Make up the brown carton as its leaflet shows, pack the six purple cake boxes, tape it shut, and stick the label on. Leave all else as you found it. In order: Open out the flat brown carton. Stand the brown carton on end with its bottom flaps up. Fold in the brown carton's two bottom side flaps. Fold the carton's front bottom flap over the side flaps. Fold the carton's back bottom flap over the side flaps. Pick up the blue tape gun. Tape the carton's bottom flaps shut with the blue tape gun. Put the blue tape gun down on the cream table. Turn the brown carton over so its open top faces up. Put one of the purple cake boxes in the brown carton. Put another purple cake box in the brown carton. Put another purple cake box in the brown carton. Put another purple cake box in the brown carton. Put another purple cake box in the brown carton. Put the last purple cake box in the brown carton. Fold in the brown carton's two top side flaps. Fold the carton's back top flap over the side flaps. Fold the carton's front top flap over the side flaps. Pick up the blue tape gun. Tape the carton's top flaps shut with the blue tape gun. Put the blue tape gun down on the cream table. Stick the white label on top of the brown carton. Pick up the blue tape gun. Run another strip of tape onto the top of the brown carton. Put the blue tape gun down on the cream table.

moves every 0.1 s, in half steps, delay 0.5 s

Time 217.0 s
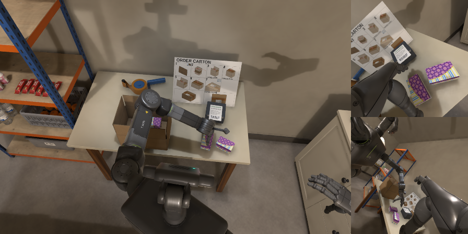C555 R628717314443571542443429542096t515464606i521630607m504631608r488631605l470624585e620711232 L547787420503599489470490405096t515520618i521387621m504386621r488385617l472391599e468699408

hold
hold
hold
hold
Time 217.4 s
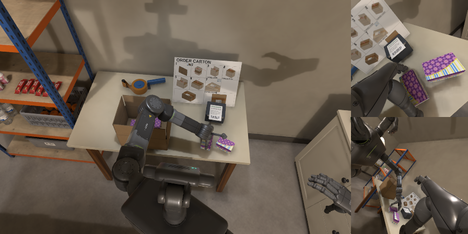C555 R628717314443571542443429542096t515464606i521630607m504631608r488631605l470624585e620711232 L547798421504599489470490405096t515520618i521387621m504386621r488385617l472391599e470704407

Lt500499501i500507503m500502502r500502502l500507505
Lt500493505i500512505m500508505r500508505l500508505
Lt500489505i500506502m500512504r500512504
Lt500488504m500512502r500512503l500503502
Lt500496501i500503501m500501501r500506501l499500500
Lt500488503i500510503m500500501r500504500
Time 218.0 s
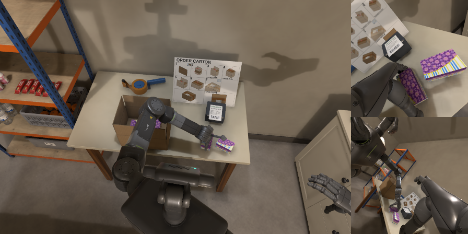C555 R628717314443571542443429542096t515464606i521630607m504631608r488631605l470624585e620711232 L547801420504599489470491405096t515520618i521387621m504386621r488385617l472391599e471707407

Lt500477504i500516504m500503501
Lt501471504i500517504m500506501
Lt501470503m500509500l500501501
Lt501471504i499520502r500504501l501504502
